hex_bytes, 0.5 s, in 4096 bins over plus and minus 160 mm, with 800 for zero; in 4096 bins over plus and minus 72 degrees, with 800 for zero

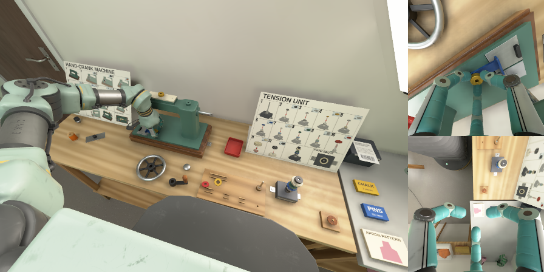R 411 299 97, 0 100 0, 72 0 69, 40, tips 0 -28 133, 24 14 133, -24 14 133. L -245 611 533, 0 99 15, -94 -5 33, 20, tips 0 17 146, 13 -11 146, -18 -7 146. Base. Head 16 51. Camera 695, 0 77 63, 100 0 0

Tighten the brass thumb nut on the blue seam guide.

8057FE7FF800800800B768008008008008008008008008008058028037FE7FD874F8480080080082881E8088187C57FA800800800800800
